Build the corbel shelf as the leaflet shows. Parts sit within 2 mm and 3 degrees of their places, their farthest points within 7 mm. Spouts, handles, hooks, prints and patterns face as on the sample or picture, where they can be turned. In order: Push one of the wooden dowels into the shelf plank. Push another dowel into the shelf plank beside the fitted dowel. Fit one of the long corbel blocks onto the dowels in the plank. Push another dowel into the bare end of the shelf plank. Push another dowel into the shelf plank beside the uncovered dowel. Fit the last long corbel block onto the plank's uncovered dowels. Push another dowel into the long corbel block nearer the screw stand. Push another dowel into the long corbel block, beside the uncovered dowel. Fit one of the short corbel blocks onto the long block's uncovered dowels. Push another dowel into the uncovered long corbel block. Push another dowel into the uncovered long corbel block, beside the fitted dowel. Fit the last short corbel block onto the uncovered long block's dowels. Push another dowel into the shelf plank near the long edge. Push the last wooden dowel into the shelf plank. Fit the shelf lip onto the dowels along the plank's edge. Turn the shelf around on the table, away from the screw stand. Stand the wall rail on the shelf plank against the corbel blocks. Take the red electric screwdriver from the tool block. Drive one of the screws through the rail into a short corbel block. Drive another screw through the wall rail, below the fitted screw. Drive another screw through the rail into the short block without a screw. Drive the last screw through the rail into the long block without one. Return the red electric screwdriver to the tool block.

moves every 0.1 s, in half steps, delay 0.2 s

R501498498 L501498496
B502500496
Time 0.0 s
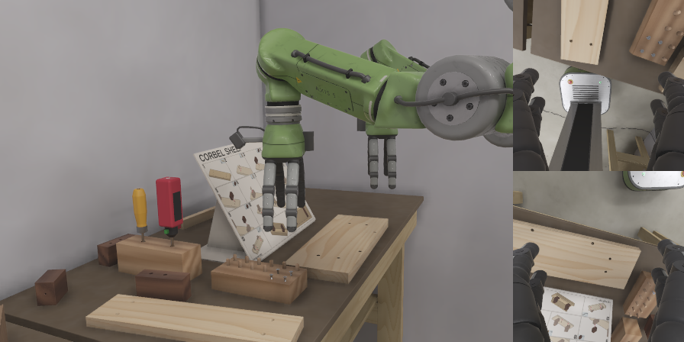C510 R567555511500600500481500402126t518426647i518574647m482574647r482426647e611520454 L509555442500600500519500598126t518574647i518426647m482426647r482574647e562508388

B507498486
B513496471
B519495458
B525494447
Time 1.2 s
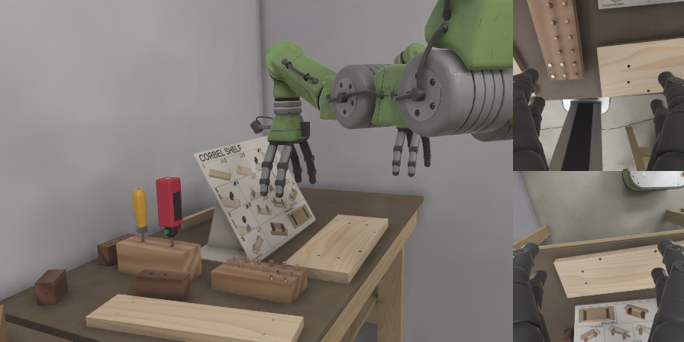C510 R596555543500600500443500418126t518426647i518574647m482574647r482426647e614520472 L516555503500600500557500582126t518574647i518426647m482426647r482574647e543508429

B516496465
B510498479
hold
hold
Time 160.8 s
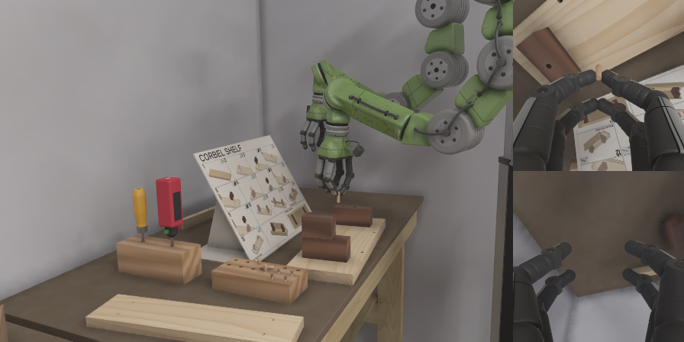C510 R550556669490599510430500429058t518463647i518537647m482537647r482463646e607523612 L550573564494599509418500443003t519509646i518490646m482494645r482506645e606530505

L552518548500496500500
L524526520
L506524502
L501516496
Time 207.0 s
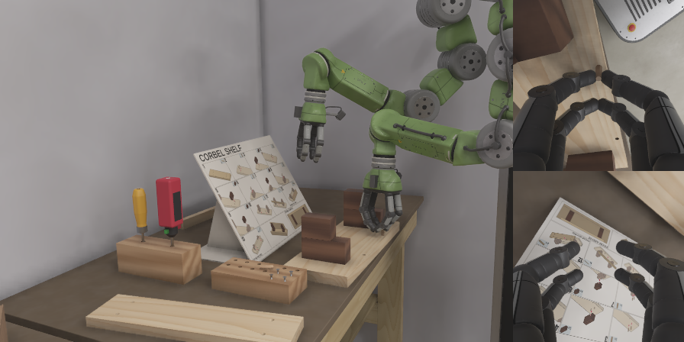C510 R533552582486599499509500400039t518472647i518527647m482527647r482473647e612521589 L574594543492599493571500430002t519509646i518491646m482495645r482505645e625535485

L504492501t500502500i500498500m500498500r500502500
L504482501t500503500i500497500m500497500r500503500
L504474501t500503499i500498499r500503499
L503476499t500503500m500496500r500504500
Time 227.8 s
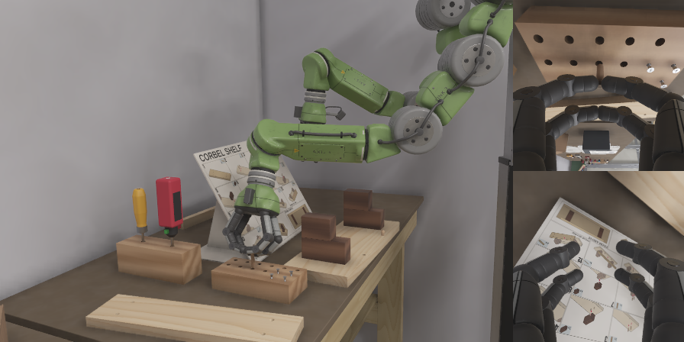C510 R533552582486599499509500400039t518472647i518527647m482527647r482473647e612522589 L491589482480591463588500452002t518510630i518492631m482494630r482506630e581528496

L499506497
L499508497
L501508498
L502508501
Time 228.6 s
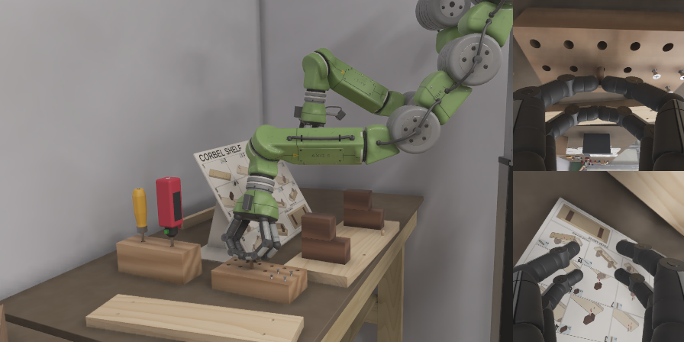C510 R533552582486599499509500400039t518472647i518527647m482527647r482473647e612522589 L491593482480591463588500452002t518510630i518492631m482494630r482506630e580527496

hold
Lt500498499i500505497m500504498r500496498
Lt500499499i500502499m500501499r500499499
Lt500501500i500499500m500499500r500501500
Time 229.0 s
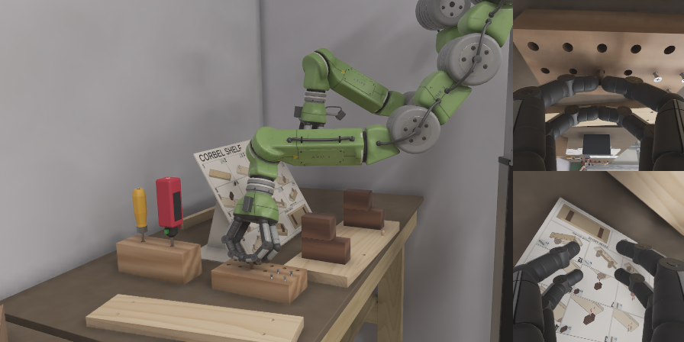C510 R533552582486599499509500400039t518472647i518527647m482527647r482473647e612522589 L491593482480591463588500452002t518510630i518492631m482494630r482506630e580527496

Li500498500
Lt500502500i500497500m500498500r500502500
Lt500505500i500494500m500493500r500507500
Lt500507500i500492500m500490500r500510500
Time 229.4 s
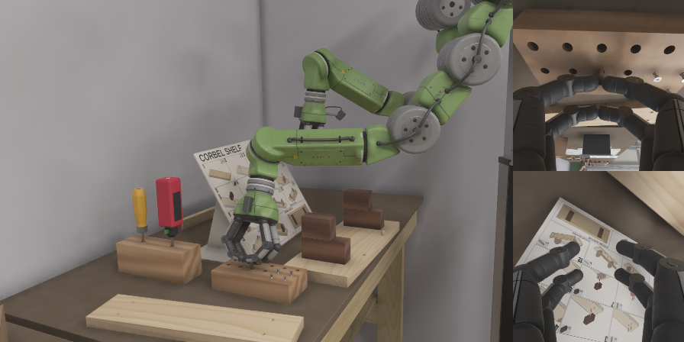C510 R533552582486599499509500400039t518472647i518527647m482527647r482473647e612522589 L491593482480591463588500452003t518511630i518491631m482493631r482507630e580527496

Lt500505500
hold
hold
hold
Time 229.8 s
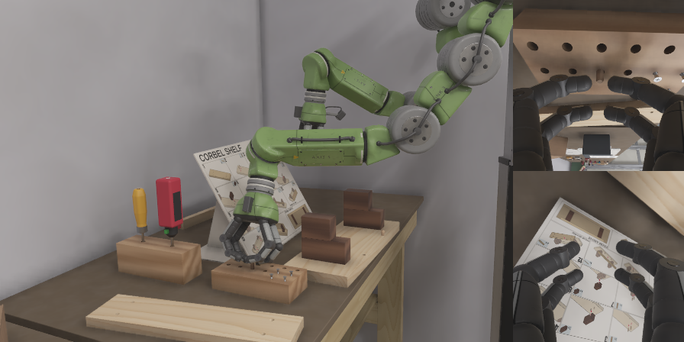C510 R533552582486599499509500400039t518472647i518527647m482527647r482473647e612522589 L491593482480591463588500452017t518517631i518484631m482485630r482515630e580527496

hold
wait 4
L502494501
L502488501
L502478501503504497500
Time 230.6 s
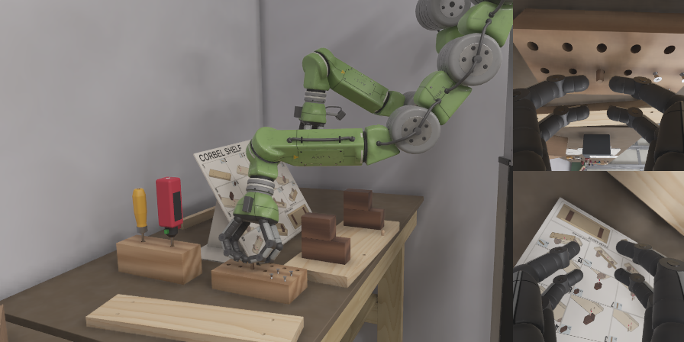C510 R533552582486599499509500400039t518472647i518527647m482527647r482473647e612522589 L491593482480591463588500452019t518518631i518483631m482483631r482518631e580527496

L502470501508508495500
L501460498515514489500
L499452497522520483500
L496454499527524480500
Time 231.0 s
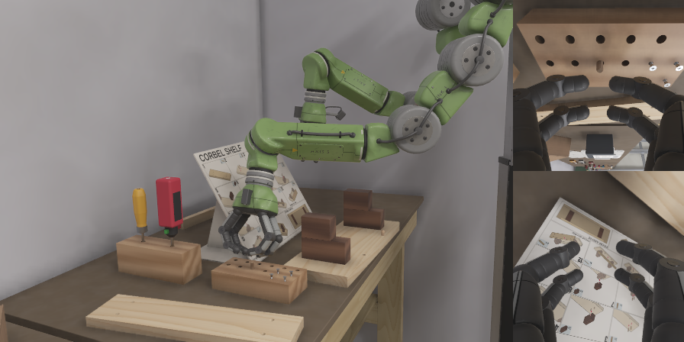C510 R533552582486599499509500400039t518472647i518527647m482527647r482473647e612522589 L491589482481592466586499449019t518517631i518483631m482483631r482518631e580527496

L498462499526526482500
L499472497520520486500
L501482498514512490500
L502490501
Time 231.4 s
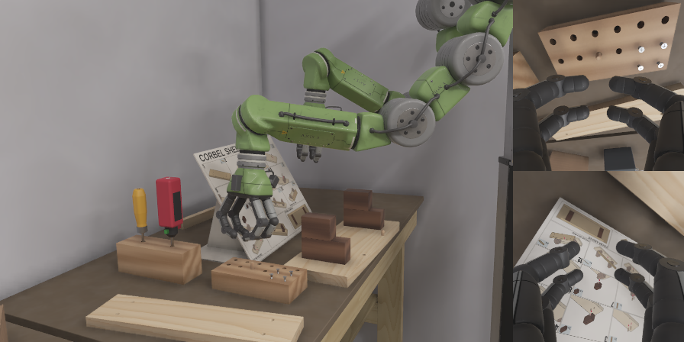C510 R533552582486599499509500400039t518472647i518527647m482527647r482473647e612522589 L490580482490599488575500433019t518517631i518483631m482483631r482518631e575523492

hold
hold
hold
hold
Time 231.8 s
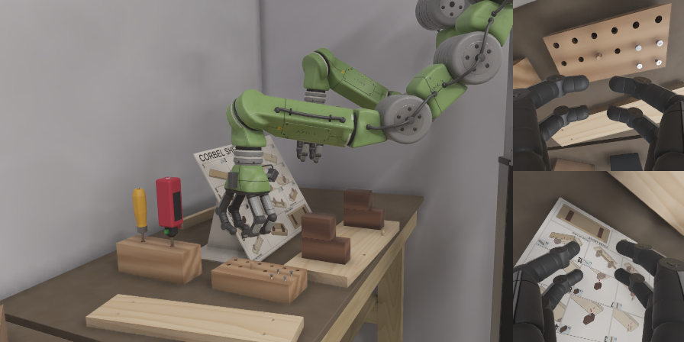C510 R533552582486599499509500400039t518472647i518527647m482527647r482473647e612522589 L490578482492599493572500431019t518517631i518483631m482483631r482518631e572521490

Lt500502502i500498502m500498502r500502502
Lt500514511i500486511m500486511r500514511
Lt500530517i500465518m500465518r500534518
Lt500545515i500456515m500455515r500544515
Lt500542506i500458506m500458506r500542506
Lt500528499i500473499m500473499r500528499
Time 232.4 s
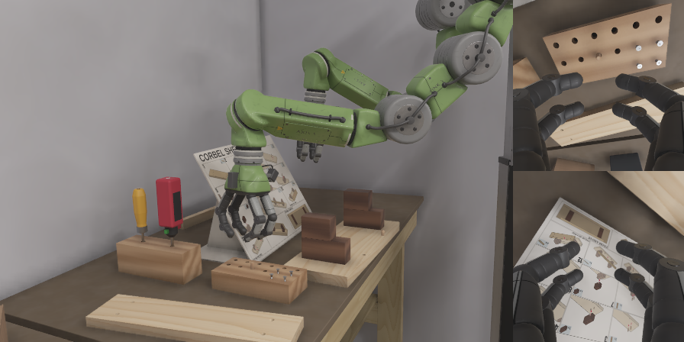C510 R533552582486599499509500400039t518472647i518527647m482527647r482473647e612522589 L490578482493599492572500431033t518525637i518476637m482476637r482524637e572521490

hold
hold
Li500498499m500498499
Lt500490500i500505500m500505500r500494500
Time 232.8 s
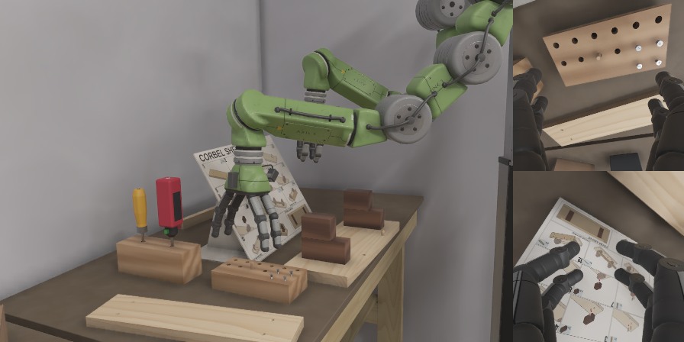C510 R533552582486599499509500400039t518472647i518527647m482527647r482473647e612522589 L490578482492599492572500431126t518572647i518428648m482428647r482573647e572521490

Lt500486500i500511500m500511500r500489500
Li500511500m500511500r500489500
Lt500493499i500510499m500510499r500490499
Lt500495500i500510499m500510499r500490499
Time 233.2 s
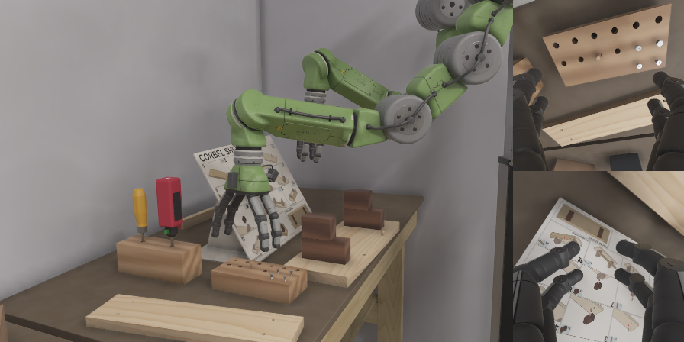C510 R533552582486599499509500400039t518472647i518527647m482527647r482473647e612522589 L490578482492599492572500431117t518565647i518432648m482432647r482568648e572521490

Lt500496500i500510499m500510499r500490499
Lt500495500i500511500m500511500r500489500
Lt500494500i500512500m500512500r500488500
Lt500493500i500512500m500513500r500487500
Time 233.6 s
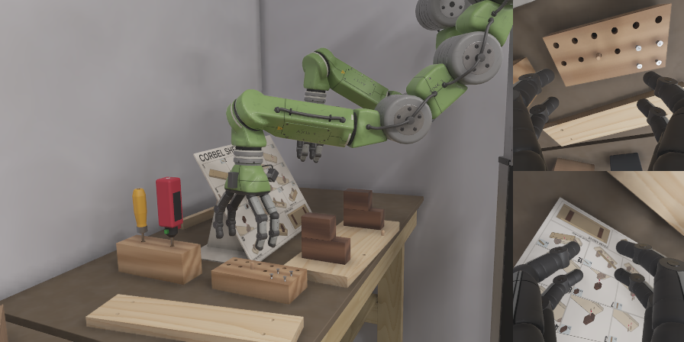C510 R533552582486599499509500400039t518472647i518527647m482527647r482473647e612522589 L490578482492599492572500431096t518556647i518445647m482445647r482555647e572521490

Lt500493500i500512500m500512500r500488500
Lt500492500i500512500m500512500r500488500
Lt500492500i500512500m500512500r500488500
Lt500491500i500512500m500512500r500488500
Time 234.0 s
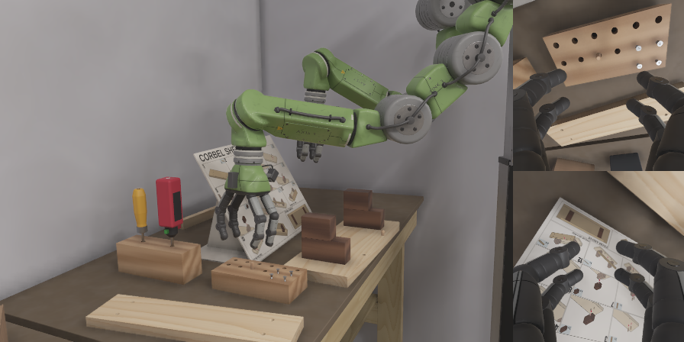C510 R533552582486599499509500400039t518472647i518527647m482527647r482473647e612522589 L490578482492599492572500431077t518550647i518457646m482457646r482543646e572521490

Lt500490500i500512500m500512500r500488500
Lt500488500i500512500m500512500r500488500
Lt500488500i500511500m500511500r500489500
Lt500488500i500505500m500505500r500495500
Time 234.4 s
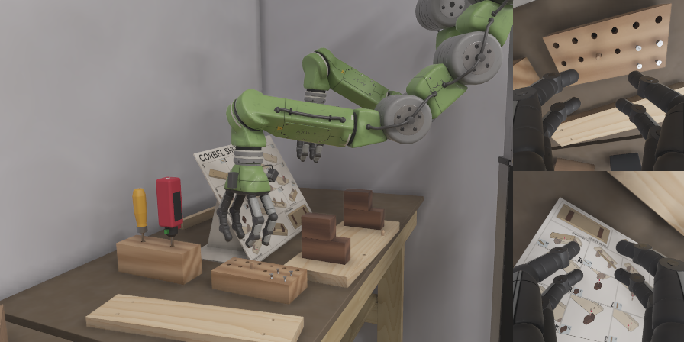C510 R533552582486599499509500400039t518472647i518527647m482527647r482473647e612522589 L490578482492599492572500431050t518538647i518472647m482472647r482528647e572521490

Lt500488500i500505500m500505500r500495500
Lt500495498i500508497m500508497r500492497
Lt500477490i500535482m500535482r500465482
Lt500497500i500500501m500500501r500500501
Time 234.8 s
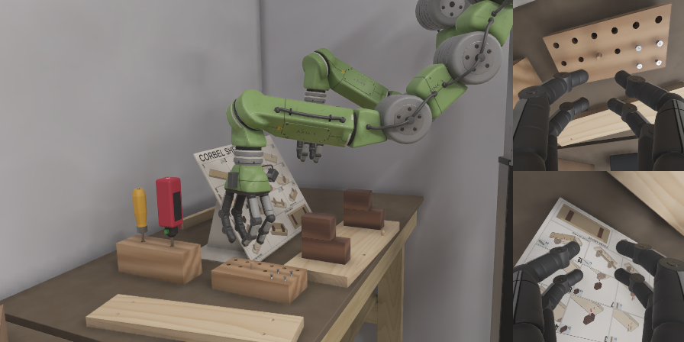C510 R533552582486599499509500400039t518472647i518527647m482527647r482473647e612522589 L490578482492599492572500431026t518523647i518481647m482481647r482519647e572521490

Li500493503m500492503r500507503
Lt500505505
Lt500502502r500506502
L502500501i500497501m500498501
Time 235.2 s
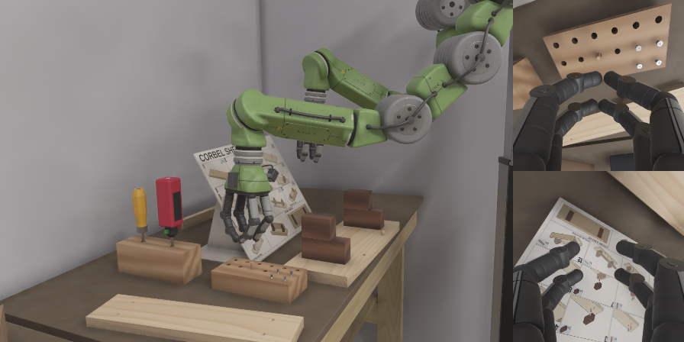C510 R533552582486599499509500400039t518472647i518527647m482527647r482473647e612522589 L490578482492599492572500431007t518515645i518492644m482490645r482511645e572521490

L502502501
L502502501
L502504501
L503504499
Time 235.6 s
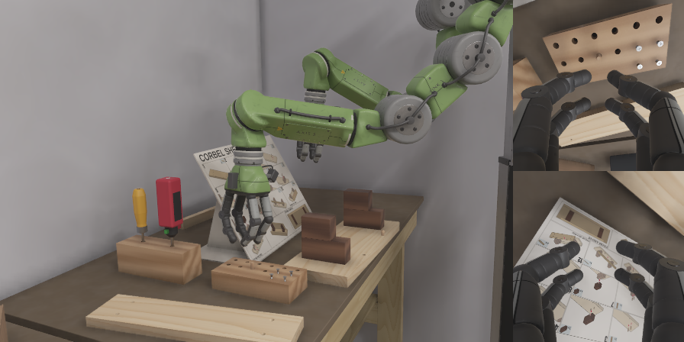C510 R533552582486599499509500400039t518472647i518527647m482527647r482473647e612522589 L490579482493599492572500431017t518517647i518484646m482483647r482516647e572521490

L503504499
L502504501
L502504501
L502504501
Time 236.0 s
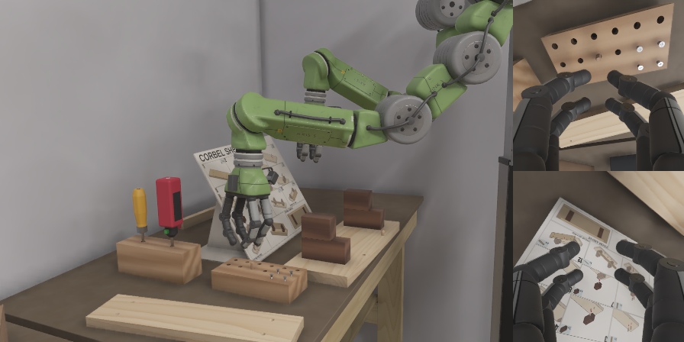C510 R533552582486599499509500400039t518472647i518527647m482527647r482473647e612522589 L490580482493599492572500431017t518517647i518484647m482484647r482516647e572521490

L502504501
L502502501
L502502501
L504504501
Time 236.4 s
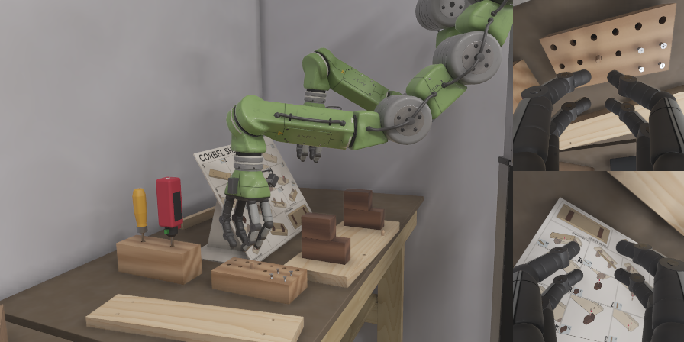C510 R533552582486599499509500400039t518472647i518527647m482527647r482473647e612522589 L490581482493599492572500431017t518517647i518484647m482484647r482516647e572522490

L504504501
L503504499
L503504499
L502504501
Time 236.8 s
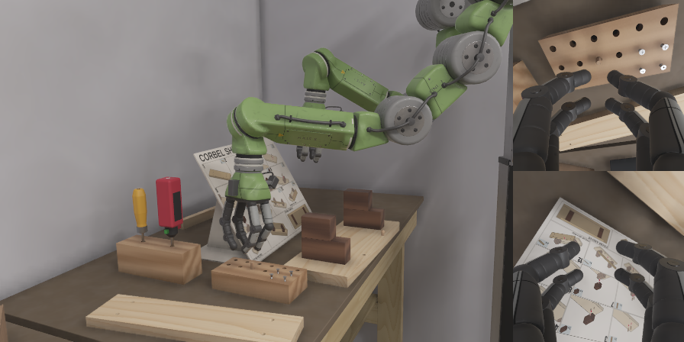C510 R533552582486599499509500400039t518472647i518527647m482527647r482473647e612522589 L490582483492599492572500431017t518517647i518484647m482484647r482516647e572522490

L502506501
L502504501
L504504501
L502504501
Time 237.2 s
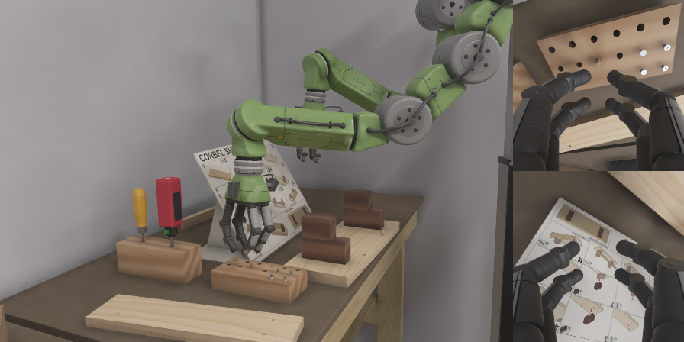C510 R533552582486599499509500400039t518472647i518527647m482527647r482473647e612522589 L490584482493599492572500431017t518517647i518484647m482484647r482516647e572522490

L502504501
L503502499
L503504499
L502504501
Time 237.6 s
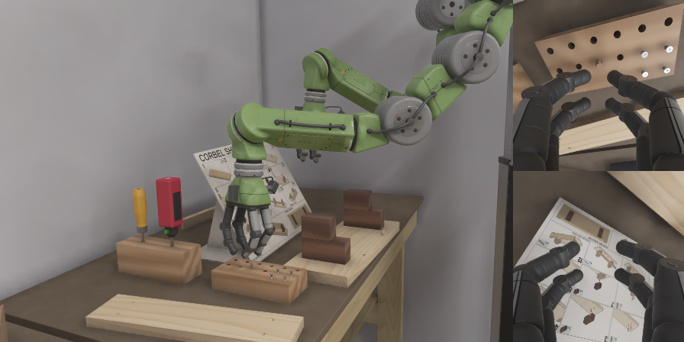C510 R533552582486599499509500400039t518472647i518527647m482527647r482473647e612522589 L490585483493599492573500431017t518517647i518484647m482484647r482516647e572522490

L502504501
L504504501
L502504501
L502504501
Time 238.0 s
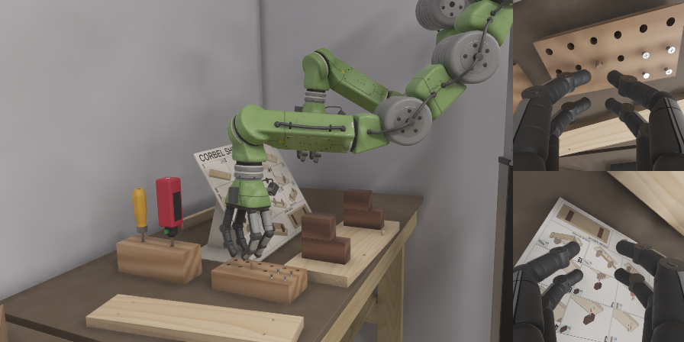C510 R533552582486599499509500400039t518472647i518527647m482527647r482473647e612522589 L490586482492599492572500431017t518517647i518484647m482484647r482516647e572522490

L503504499
L503504499
L502504501
hold
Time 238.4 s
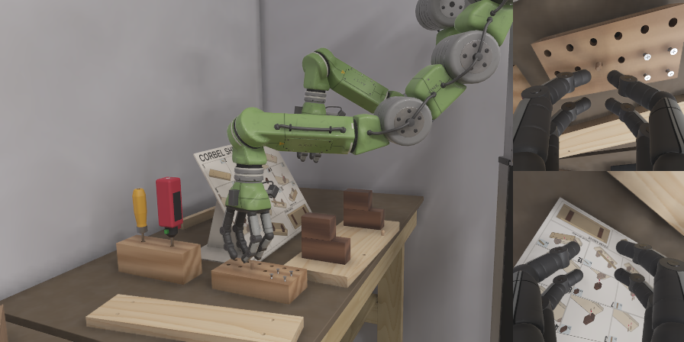C510 R533552582486599499509500400039t518472647i518527647m482527647r482473647e612522589 L490587482493599492572500431017t518517647i518484647m482484647r482516647e572522490

L502500501
hold
hold
hold
hold
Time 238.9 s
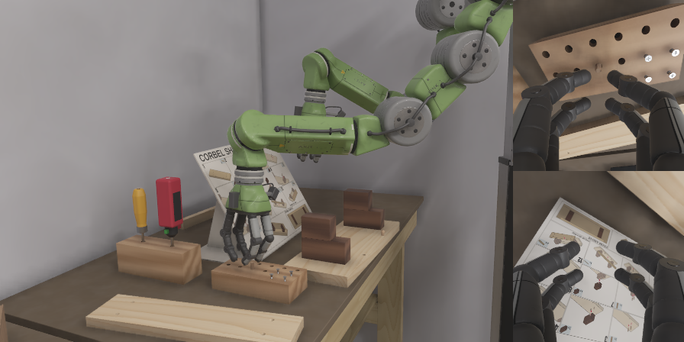C510 R533552582486599499509500400039t518472647i518527647m482527647r482473647e612522589 L490588482493599492572500431017t518517647i518484647m482484647r482516647e572522490

L502502501
L502508501
L502516501500502500500
L502518501
L502516501
L502510501
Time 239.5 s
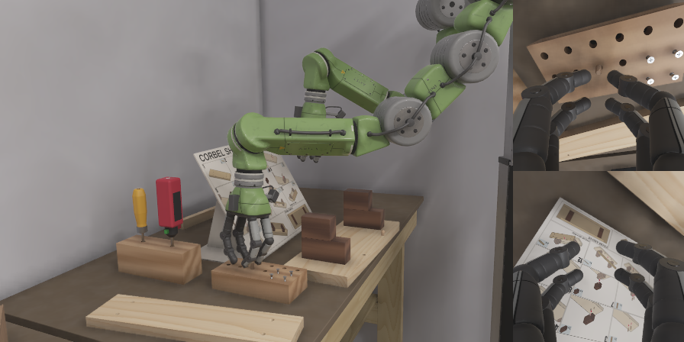C510 R533552582486599499509500400039t518472647i518527647m482527647r482473647e612522589 L490590482492599492572500431017t518517647i518484647m482484647r482516647e572522490

L502504501
hold
hold
hold
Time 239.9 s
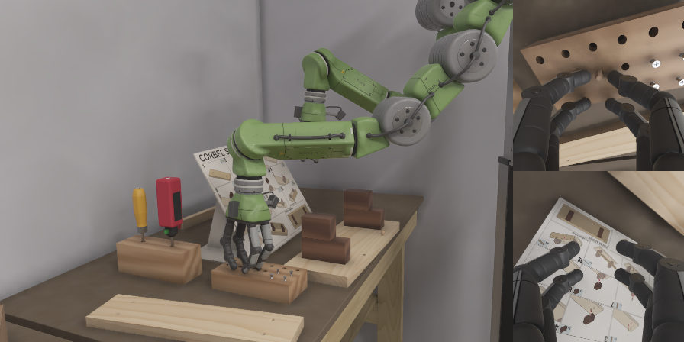C510 R533552582486599499509500400039t518472647i518527647m482527647r482473647e612522589 L490593483493599493572500431017t518517647i518484647m482484647r482516647e572522490

hold
Lt500496500i500503500m500503500r500497500
Lt500494500i500505500m500505500r500495500
Lm500505500r500495500
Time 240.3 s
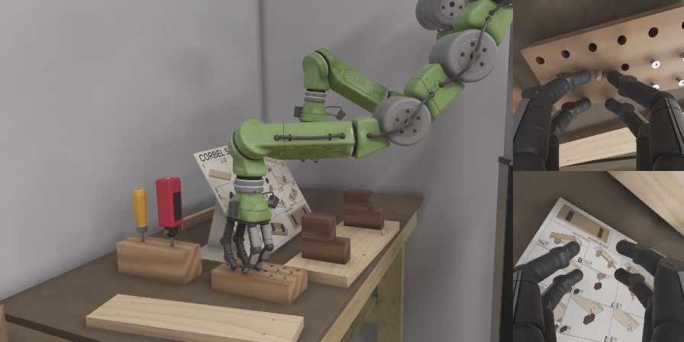C510 R533552582486599499509500400039t518472647i518527647m482527647r482473647e612522589 L490593483493599493572500430017t518517647i518484647m482484647r482516647e572522490

Lt500494500i500505500m500506500r500494500
Lt500494500i500505500m500506500r500494500
Lt500494500i500505500m500506500r500494500
Lt500500499i500500499m500506500r500494500
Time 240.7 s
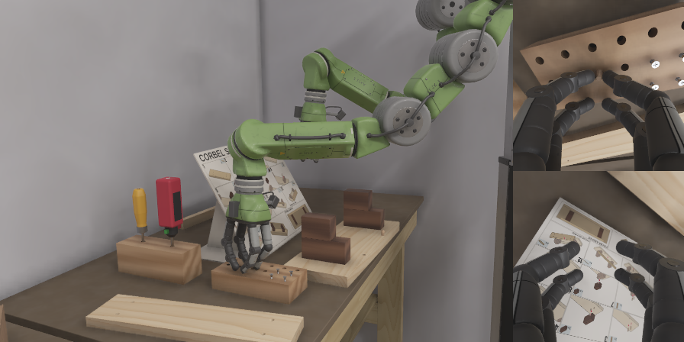C510 R533552582486599499509500400039t518472647i518527647m482527647r482473647e612522589 L490593483493599493572500430007t518511647i518488647m482488647r482511647e572522490

Lt500495498i500507497m500504498r500496498
Lt500492496i500512495m500509495r500491495
Lt500489495i500515493m500512493r500488493
hold
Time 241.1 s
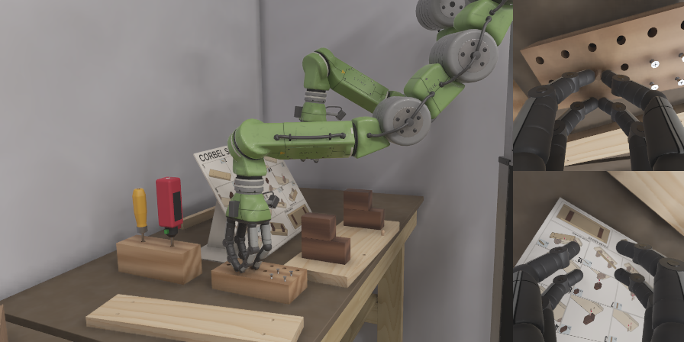C510 R533552582486599499509500400039t518472647i518527647m482527647r482473647e612522589 L490593483493599493572500430005t518510647i518488647m482493648r482507648e572522490

Lt500489495i500515494
hold
L502494501
L502490501
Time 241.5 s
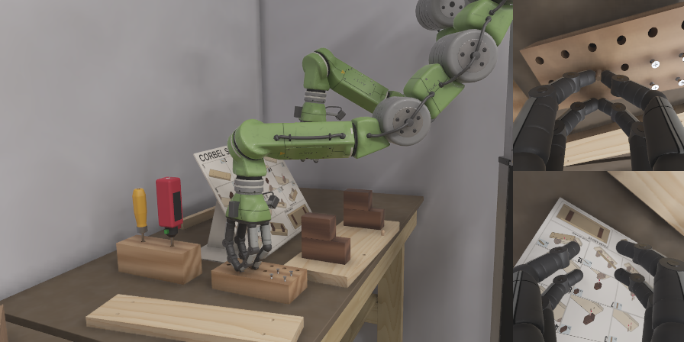C510 R533552582486599499509500400039t518472647i518527647m482527647r482473647e612522589 L490593483493599493572500430003t518509647i518490646m482494646r482506646e572522490

L502480501
L504470501
L515450510500500494500
L528432517500502489500
